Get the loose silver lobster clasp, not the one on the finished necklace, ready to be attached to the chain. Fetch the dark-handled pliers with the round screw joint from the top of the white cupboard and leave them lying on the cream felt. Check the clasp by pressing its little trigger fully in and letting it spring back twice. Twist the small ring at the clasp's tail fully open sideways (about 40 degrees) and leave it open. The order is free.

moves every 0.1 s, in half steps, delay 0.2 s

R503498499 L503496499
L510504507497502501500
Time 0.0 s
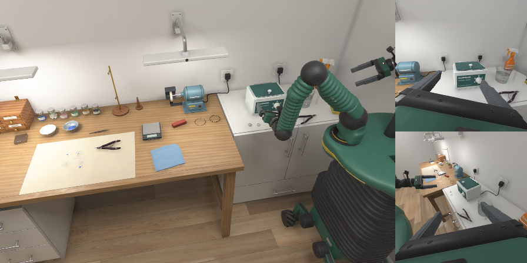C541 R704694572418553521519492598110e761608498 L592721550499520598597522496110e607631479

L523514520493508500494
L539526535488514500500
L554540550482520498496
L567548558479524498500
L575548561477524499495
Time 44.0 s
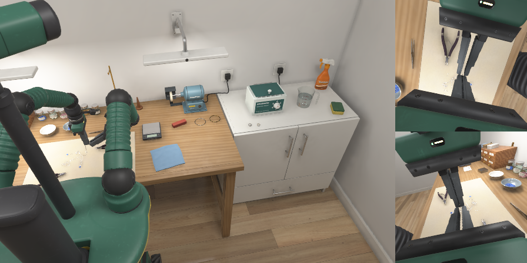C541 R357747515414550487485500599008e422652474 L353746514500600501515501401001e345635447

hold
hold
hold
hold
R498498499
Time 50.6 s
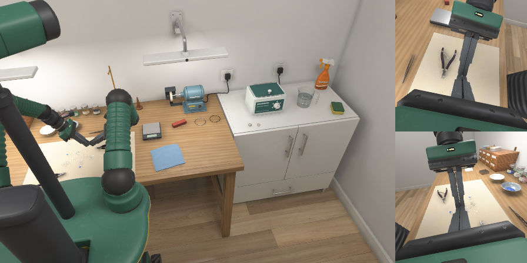C541 R357747515414550487478487597000e423652475 L354748514550586508515500401002e317638449

R499496502533480505500
R499496502534480506500
R499496502534482506500
R499494502533482505500
R499494502533480505500e496506502
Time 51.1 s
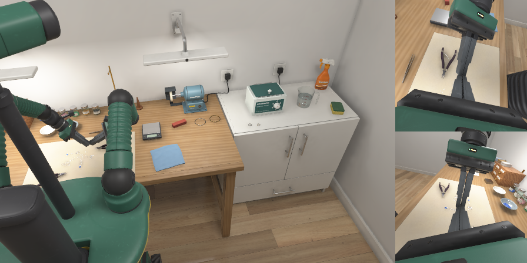C541 R357747516414550488463458583000e424653475 L354748514550586508515500401002e317638449

R497494501533480505500
R497494501533482505500
R497494501531482504500
R499494502526486505500
R499494502517490504500
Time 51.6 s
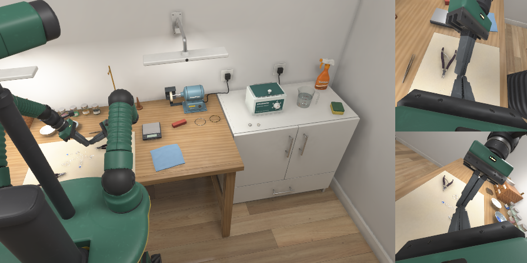C541 R357747517415550487453435559000e425653475 L354748514550586508515500401002e317638449

R498496499509496501500
R498496499
hold
R498496499499500502500
hold
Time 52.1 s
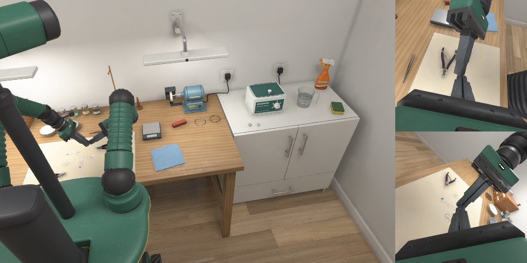C541 R356747517415551487450428548000e425653475 L354748514550586508515500401002e317638449

hold
R501496498500502500510 L502498497500502500500
R499496497500502500509
R499496497
hold
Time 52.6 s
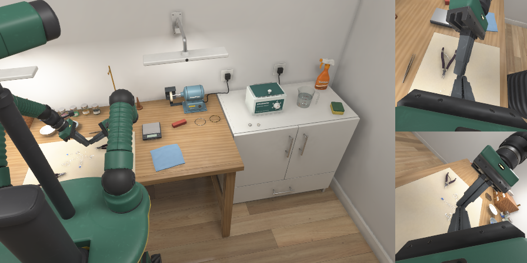C541 R356746517415550488450428548009e425653475 L354748514550586508515500401002e317638449

hold
hold
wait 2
R502498497
hold
hold
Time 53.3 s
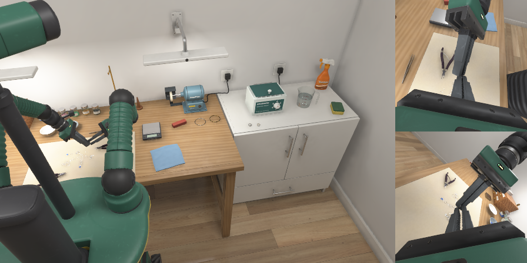C541 R356746517414550488451428549008e425653475 L354748514550586507515500401002e317638449

hold
R501498498496502499500
R504496498488506500500
R507496497481512497500
R507496497476516496500
R505498496473516497500
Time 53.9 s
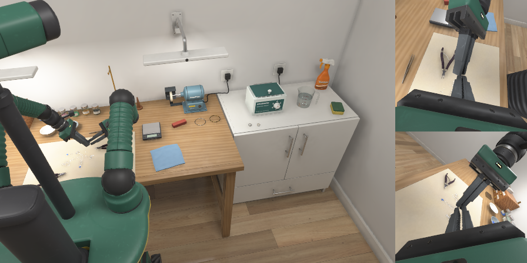C541 R357746517414550487452433557008e425653475 L354748514550586507515500401002e317638449

R503498495472516496500
R502498497470518495500
R501498496469518496500
R502498494471518497500
R502498494472516496500
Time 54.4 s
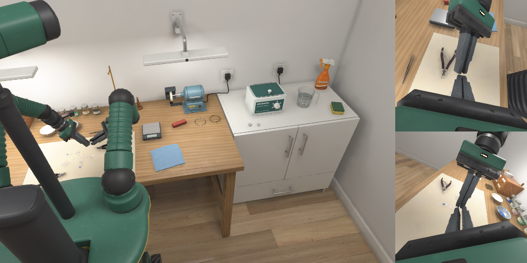C541 R358747517414550488461453579008e425652475 L354748514550586507515500401002e317638449

R501498496472516496500
R501498496472518496500
R502498494470518495500
R503498495470518495500
R501498496472516496500
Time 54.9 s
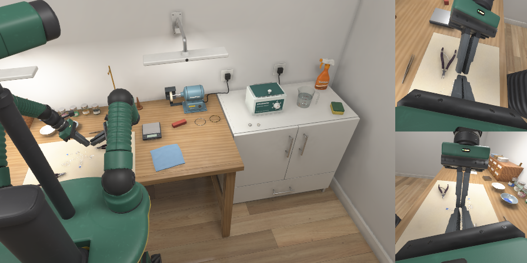C541 R358747515415550488475480595008e424652474 L354748514550586507515500401002e317638449

R501498496475514498500
R501498496479512498500
R502498497487508498500
R501496496494504498500
R499496497
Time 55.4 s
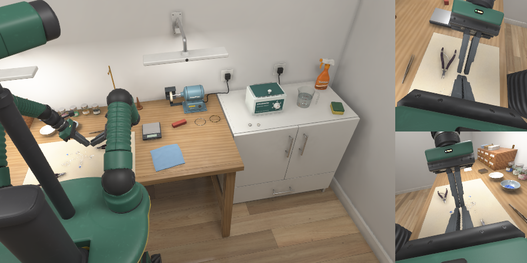C541 R359747515414550488485498599008e423652474 L354748514550586507515500401002e317638449

hold
R501498498500500500500
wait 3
R498498499
R497498498
R497498498
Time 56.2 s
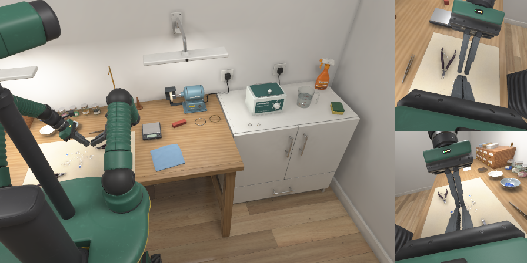C541 R359747515414550488485499599008e423652474 L354748514550586507515500401002e317638449

R497498498
R497498498e490504501
R497498498
R497498498
hold
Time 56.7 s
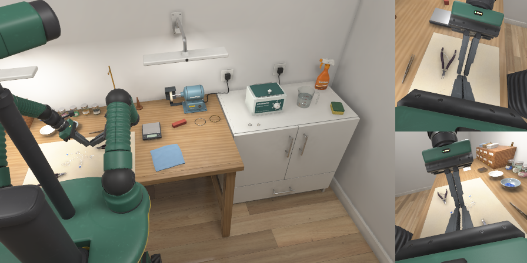C541 R358747515414550488485499599008e422652474 L354748514550586507515500401002e317638449

hold
hold
hold
R501498498
hold
R501498498498500499492
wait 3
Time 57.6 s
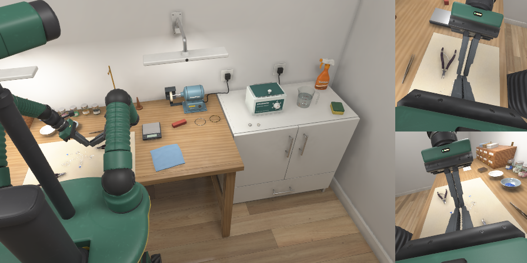C541 R358748515415550487485500599000e422652474 L354748514550586508515500401002e317638449

hold
hold
R499496497502502494500
R501496498503502488500
R501496498503500485500
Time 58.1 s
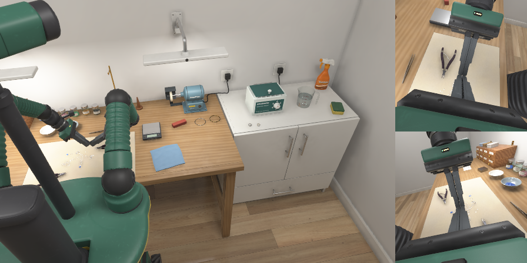C541 R358748515415552488486500599000e421651474 L354748514550587507515500401002e317638449

R501496498502500482500
R501496498503500485500
R501496498503500488500
hold
R501496498499500497500
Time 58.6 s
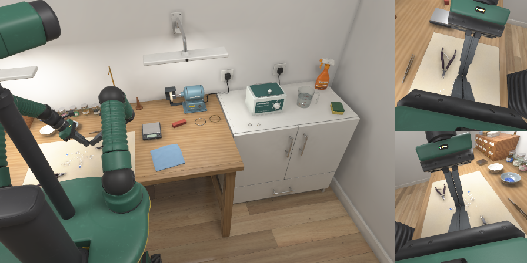C541 R358747515423562489486500599000e417646470 L354748514550586508515500401002e317638449

hold
hold
hold
R499496497502500494500
R501496498502500487500
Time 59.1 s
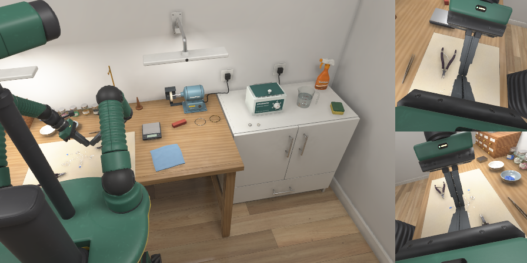C541 R358747515424564489486500599000e416645470 L354748514550586508515500401002e317638449

R501496498503500481500
R501496498504500479500
R501494498504500483500
R501496498502500487500
hold
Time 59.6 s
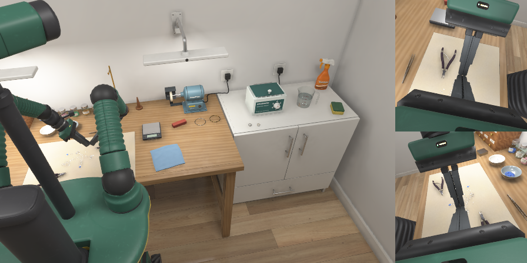C541 R358747515435576491486500599000e411641465 L354748514550586508515500401002e317638449

R501496498501500498510
R501496498500500500507
hold
R499498497500500507500
R499500497499500516500
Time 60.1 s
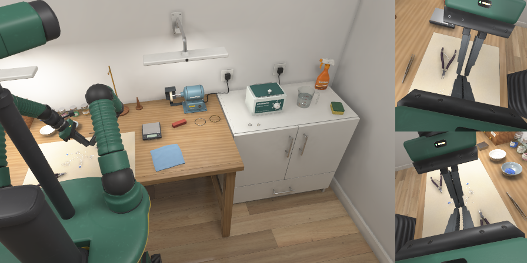C541 R359747515438578491486500599004e409640464 L354748514550586507515500401002e317638449

R499500497496500524500 L501496498
R498498499495500530500
R498498499495500533500
R498498499495500533500
R498498496497500527500
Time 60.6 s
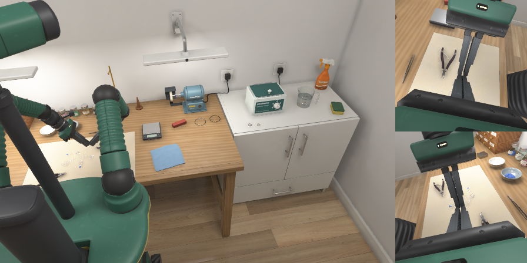C541 R358747515425565489486500599004e417646470 L354748514550586507515500401002e317638449

R499498497498500521500
hold
hold
hold
R499496497500500500495
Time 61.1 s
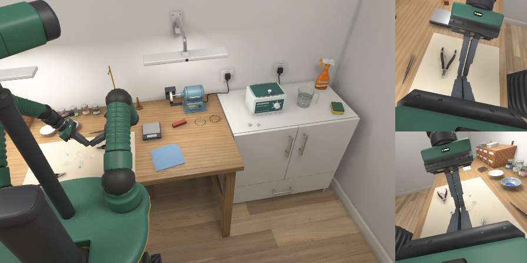C541 R358748515415550487485500599004e422652474 L354748514550586507515500401002e317638449

hold
hold
hold
hold
hold
